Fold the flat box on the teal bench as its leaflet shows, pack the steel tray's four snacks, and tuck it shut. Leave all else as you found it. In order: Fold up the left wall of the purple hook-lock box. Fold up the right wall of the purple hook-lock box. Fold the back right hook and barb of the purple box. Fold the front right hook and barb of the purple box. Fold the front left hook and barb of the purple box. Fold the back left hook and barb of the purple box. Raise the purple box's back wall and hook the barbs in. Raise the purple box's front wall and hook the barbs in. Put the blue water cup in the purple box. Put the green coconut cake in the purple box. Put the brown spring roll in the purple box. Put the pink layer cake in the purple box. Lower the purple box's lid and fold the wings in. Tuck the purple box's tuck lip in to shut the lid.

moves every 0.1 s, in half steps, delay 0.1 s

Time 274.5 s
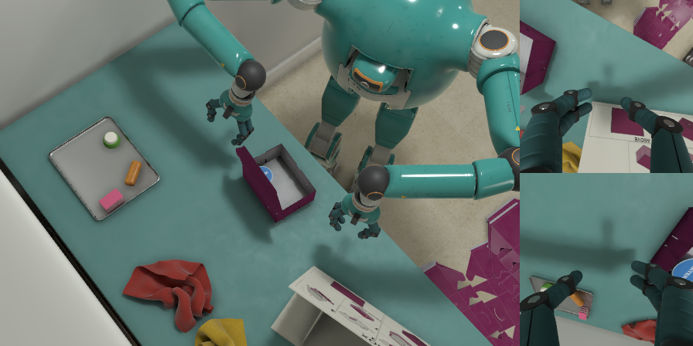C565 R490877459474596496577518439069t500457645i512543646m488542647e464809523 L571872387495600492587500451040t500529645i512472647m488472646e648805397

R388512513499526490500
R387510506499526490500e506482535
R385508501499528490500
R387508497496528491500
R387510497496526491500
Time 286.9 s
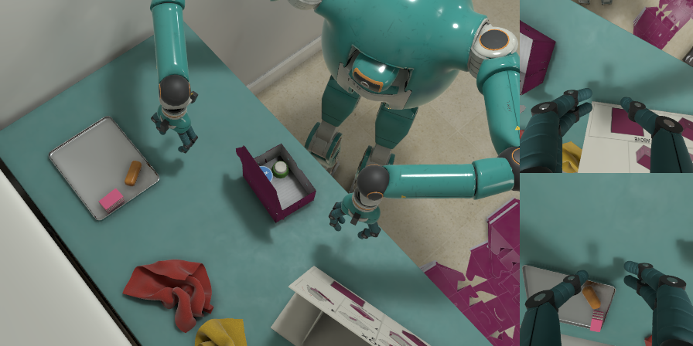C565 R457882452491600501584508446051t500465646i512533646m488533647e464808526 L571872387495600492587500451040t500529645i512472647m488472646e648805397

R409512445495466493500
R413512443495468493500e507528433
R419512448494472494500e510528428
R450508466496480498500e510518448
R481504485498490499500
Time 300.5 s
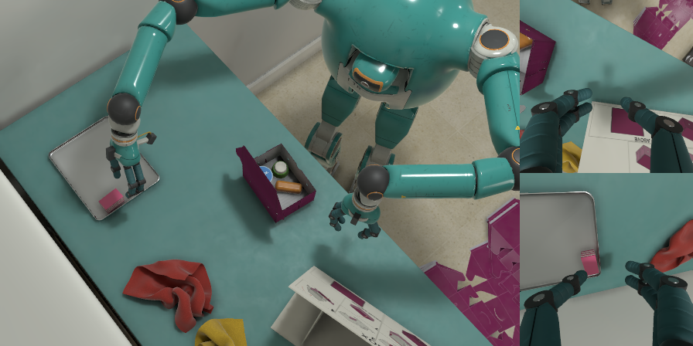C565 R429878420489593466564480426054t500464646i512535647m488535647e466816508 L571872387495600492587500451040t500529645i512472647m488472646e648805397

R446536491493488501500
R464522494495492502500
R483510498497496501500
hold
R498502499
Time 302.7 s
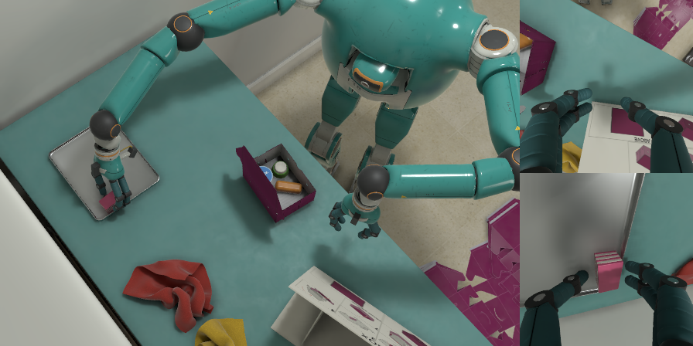C565 R420898419493592461571478434050t500467645i512534647m488534647e469830498 L571872387495600492587500451040t500529645i512472647m488472646e648805397

Rt500506499i500495499m500495499
R500502500t500506499i500494499m500494499
Rt500506499i500494499m500494499
Rt500506499m500494499
Rt500505500i500495500m500495500
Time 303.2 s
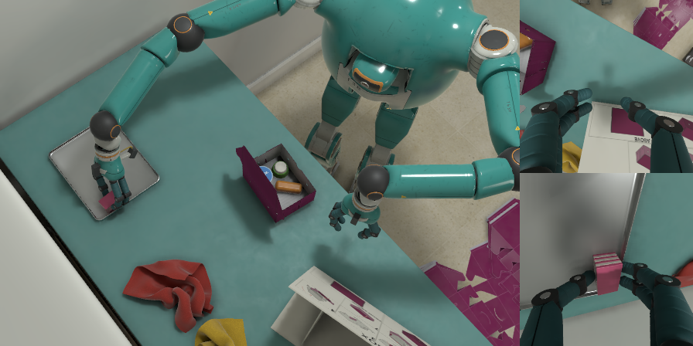C565 R420899418493592461571477434031t500477644i512525645m488525645e470830498 L571872387495600492587500451040t500529645i512472647m488472646e648805397

Rt500505499m500495500
R500498500t500505499i500495500
R500488500t500506499i500494499m500494499
R500474500
R500450500t500507498
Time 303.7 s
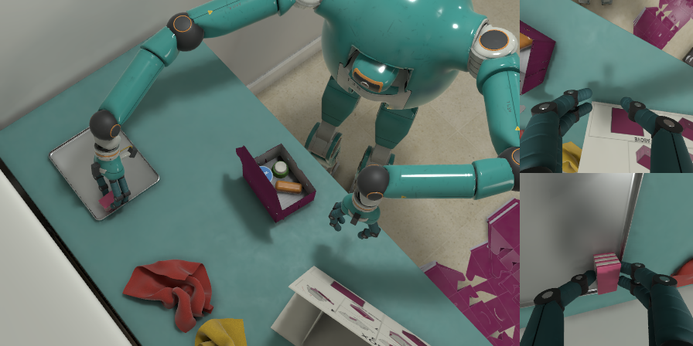C565 R420897419493592461571477434027t500478645i512522646m488522646e469830498 L571872387495600492587500451040t500529645i512472647m488472646e648805397

R500434500t500508498i500495499m500495499
R500450500
R502480501i500495499m500495499
R500494500
hold
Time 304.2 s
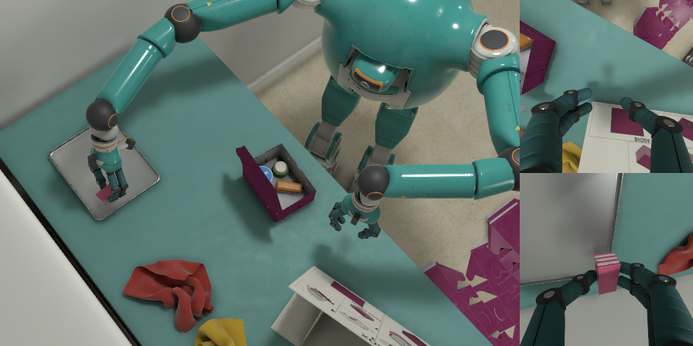C565 R420887419493592461571477434025t500479645i512521646m488521646e468824501 L571872387495600492587500451040t500529645i512472647m488472646e648805397

R500498500
hold
hold
hold
R532474508501494503500
R566448518503490504500
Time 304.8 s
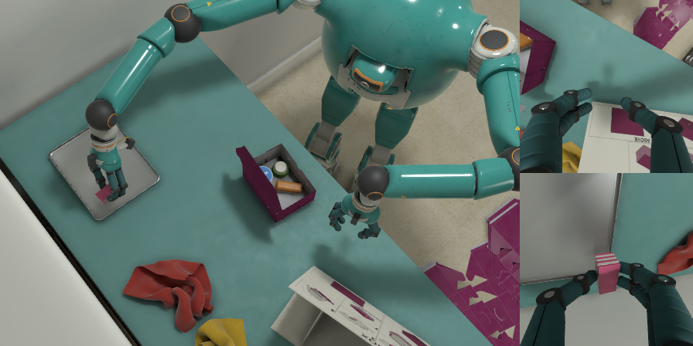C565 R420886419493592461572477434025t500479645i512521646m488521646e468824501 L571872387495600492587500451040t500529645i512472647m488472646e648805397

R580438526504488505500e484444567
R584440526504488505500
R586438522504488505500
R586440522505488503500
R587440520505486503500
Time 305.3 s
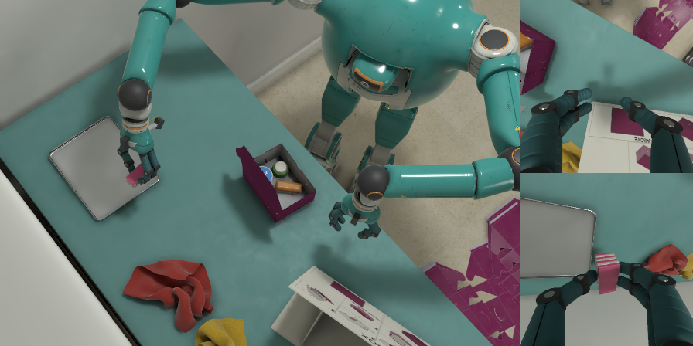C565 R442870424493593463579483441024t500480645i512521646m488521646e465812517 L571872387495600492587500451040t500529645i512472647m488472646e648805397

R589442521504486505500
R588444519504488505500
R588448519505488503500
R591452518504488505500
R593452517504488505500
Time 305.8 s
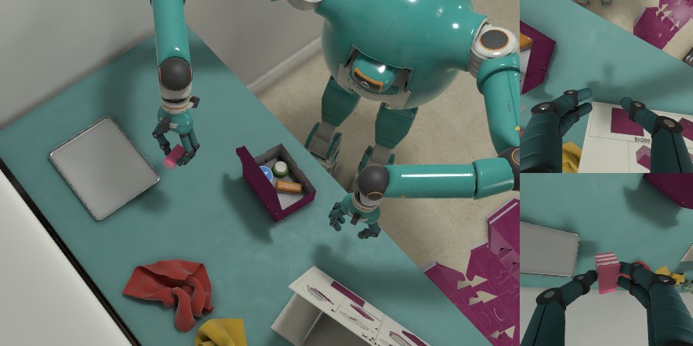C565 R466855429493594466586488450024t500480645i512521646m488521646e465804523 L571872387495600492587500451040t500529645i512472647m488472646e648805397

R594456515504488505500
R598460513503486504500e504482480
R599466511503486504500e505482471
R600472509504488505500e506482460
R602484506504488505500
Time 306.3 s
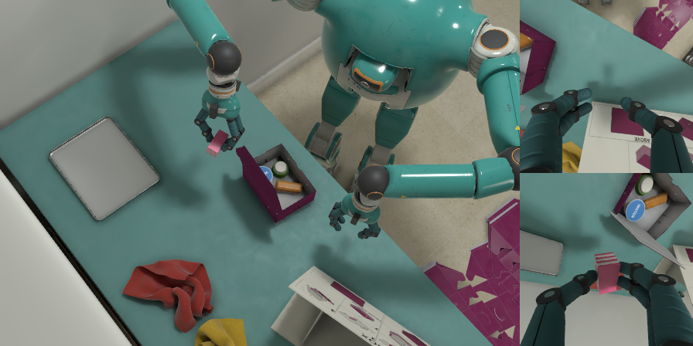C565 R492844432492594467591494460024t500480645i512521646m488521646e466799520 L571872387495600492587500451040t500529645i512472647m488472646e648805397

R604494502503488504500
R602510497502488505500
R596528491503488506500
R585550483503488504500
R569568474503488504500
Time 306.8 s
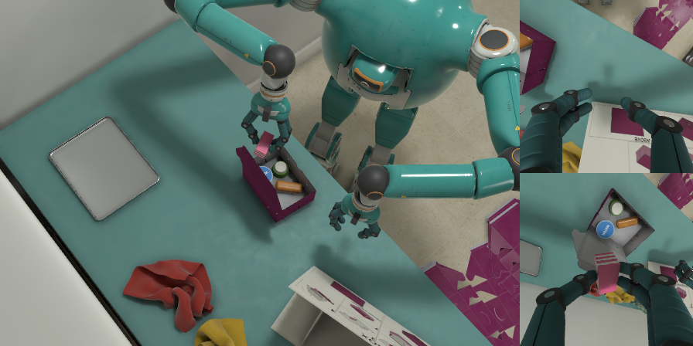C565 R519846431491595469596500470024t500480645i512521646m488521646e470799502 L571872387495600492587500451040t500529645i512472647m488472646e648805397

R554582468503488504500
R539586462502488505500e523540442
R527588460500488504500e522542453
R517582461500490504500
R509558475501494503500
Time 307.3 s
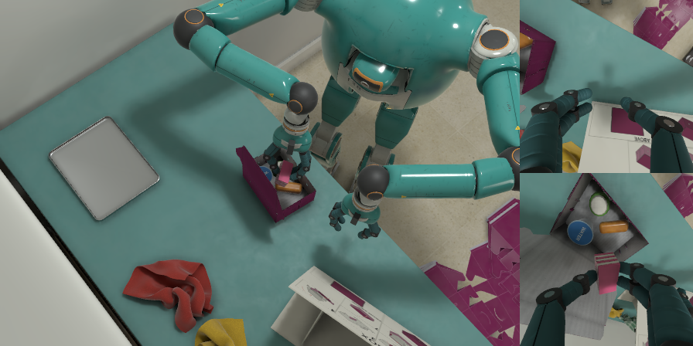C565 R530869421490595470598505481024t500480645i512521646m488521646e476809484 L571872387495600492587500451040t500529645i512472647m488472646e648805397

R504524489499496502500
R499506497
hold
R500500500
hold
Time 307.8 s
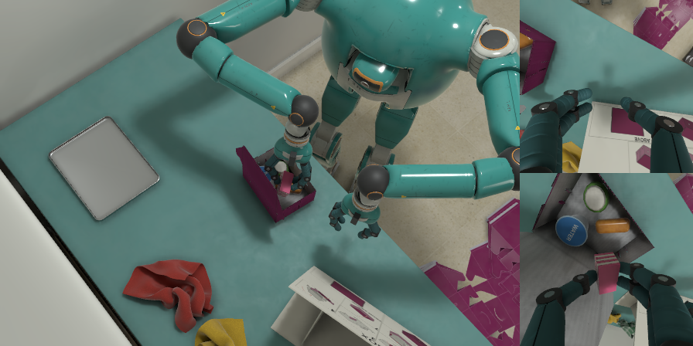C565 R531874419489595469598506484024t500480645i512521646m488521646e478814481 L571872387495600492587500451040t500529645i512472647m488472646e648805397

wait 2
R489516496
R479532493
R483546493
R493552496
R500554500
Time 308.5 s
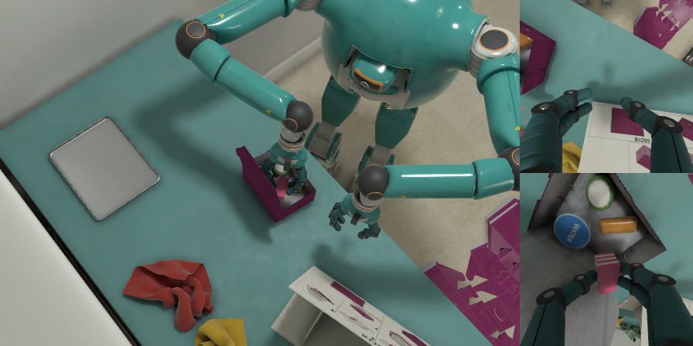C565 R528880418489595469598506483024t500480645i512521646m488521646e477817482 L571872387495600492587500451040t500529645i512472647m488472646e648805397

R500552500
R500548500
R500538500
R500534500
R500532500t500506498
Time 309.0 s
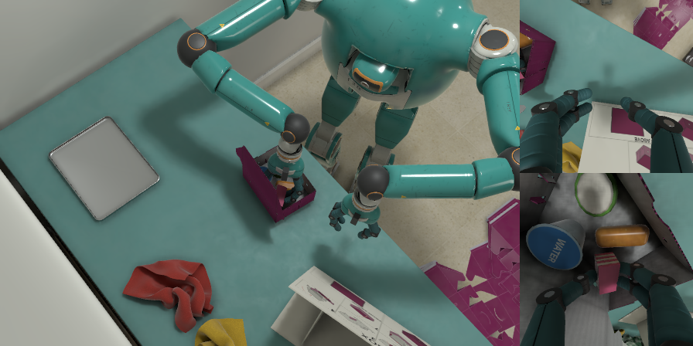C565 R528893418489595469598506484024t500480645i512521646m488521646e477825482 L571872387495600492587500451040t500529645i512472647m488472646e648805397

R500520500t500502500i500499500m500499500
R501506498t500499500i500501500m500501500
Rt500498500i500502500m500502500
Rt500497500i500503500m500503500
Ri500503500
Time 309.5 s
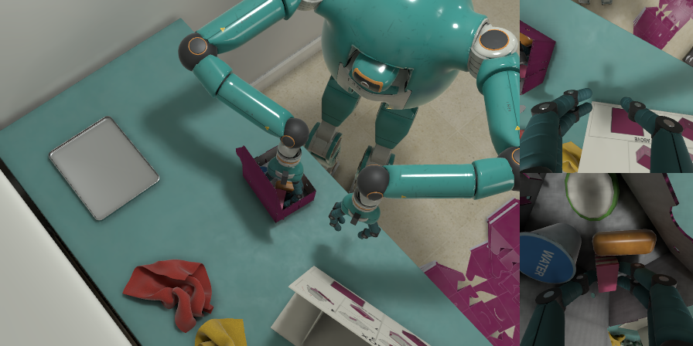C565 R528898418489595469599506484027t500478645i512522646m488522646e478827482 L571872387495600492587500451040t500529645i512472647m488472646e648805397

hold
Rt500497500m500502500
R500494500i500501500
R499470502e497476501
R499444502t500499500
R502428501i500501500
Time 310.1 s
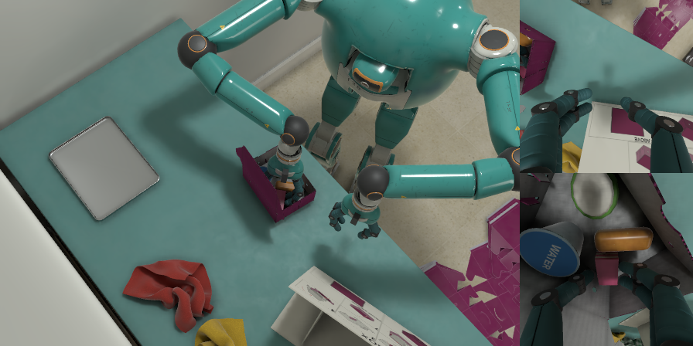C565 R528893418489594469598506484035t500473645i512525646m488526646e478825482 L571872387495600492587500451040t500529645i512472647m488472646e648805397

R504426502
R508428507
R515438510t500499500
R511462509
R505484503
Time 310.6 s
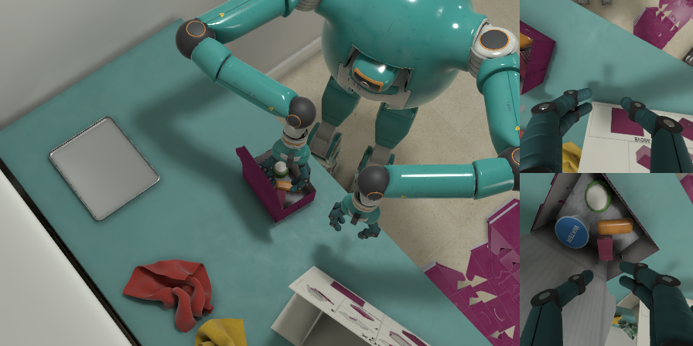C565 R530875419489594469598506484036t500473645i512526646m488526646e477815482 L571872387495600492587500451040t500529645i512472647m488472646e648805397

R502494501
hold
hold
hold
B499502496
B498506486
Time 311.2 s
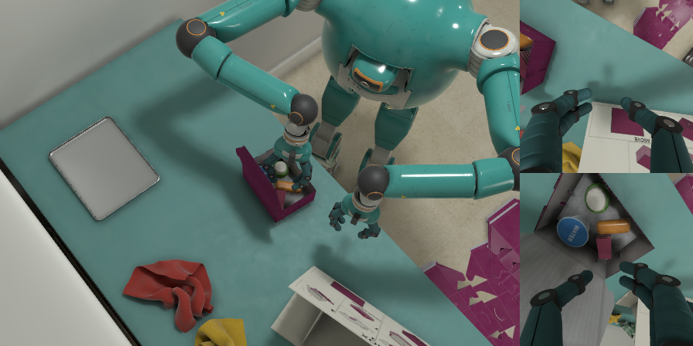C565 R531874419489595469598506483037t500472645i512526646m488526646e477814482 L571872387495600492587500451040t500529645i512472647m488472646e648805397

B496513472
B494520457
B492526445
B492530436
B491533430
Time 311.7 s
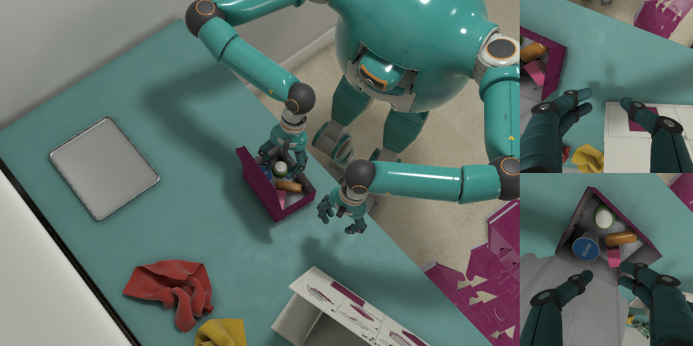C565 R527874430485595471595506469037t500472645i512526646m488526646e482814496 L562872391494600493579500439040t500529645i512472647m488472646e641805391

B491534427
B491534428
B491532431
B492529438
B493524448
